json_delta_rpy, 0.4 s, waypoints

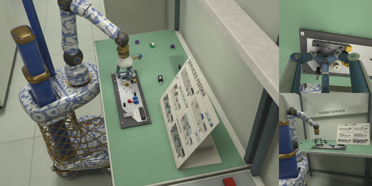R 256 -257 18, 1 -2 -100, -70 -71 1, 10, tips 0 -14 131, 11 7 131, -11 6 131. Base. Camera -354 -1441 1093, 37 64 -67, 83 -55 -7

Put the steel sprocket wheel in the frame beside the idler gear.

{"arm": {"position": {"x": 0.1, "y": -0.3, "z": 1.2}, "rotation": {"roll": 0.5, "pitch": 0.2, "yaw": 0.0}, "grip": 0.09, "thumb": {"thumb_x": 0.0, "thumb_y": -2.3, "thumb_z": 0.0}, "index": {"index_x": 1.9, "index_y": 1.0, "index_z": 0.2}, "middle": {"middle_x": -1.1, "middle_y": 1.2, "middle_z": 0.2}}, "base": {"forward": 0.0, "left": -0.5, "turn_left": 0.0}}
